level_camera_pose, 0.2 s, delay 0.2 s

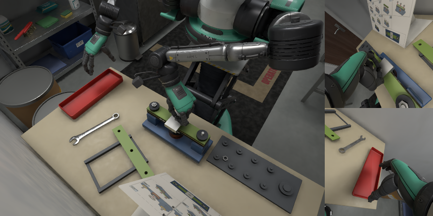R -276 586 669, 1 100 -1, -74 0 -67, 96, tips 15 -12 123, 21 106 124, 4 106 125, -13 107 122, -28 104 102. L 36 588 388, 0 100 -1, -61 0 79, 4, tips 18 -33 106, 20 -59 108, 6 -45 62, -10 -43 56, -22 -42 51. Base. Camera 1542, -2 80 60, 100 3 0
R431647417501600499426500433096t500500500i500500500m500500500r500500500l500500500 L509647347500600499439500579004t500500500i500500500m500500500r500500500l500500500 B500500500

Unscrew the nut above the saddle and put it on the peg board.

L509647347499600500448500586008t499502500i500497500r500501500
